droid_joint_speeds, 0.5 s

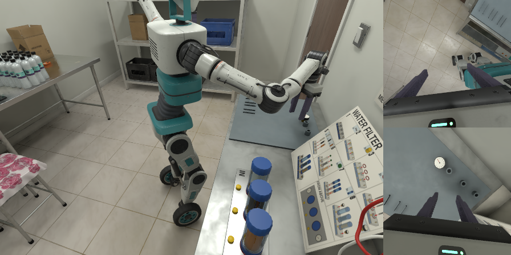R joints 59 50 -48 84 -111 106 30, 508 -368 104, -2 0 -100, -11 -99 0, 58. L joints 21 126 22 128 -35 99 -137, 223 298 377, 0 0 -100, 0 -100 0, 128. Torso joints 385. Base. Camera -235 -951 633, 27 76 -59, 93 -36 -3

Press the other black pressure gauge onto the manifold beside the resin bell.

[0.42, -0.64, -0.26, -1.17, -0.21, -0.23, -0.97, 0.55, 0.00, 0.00, 0.00, 0.00, 0.00, 0.00, 0.00, 0.00, 0.000, 0.000, 0.000, 0.000]
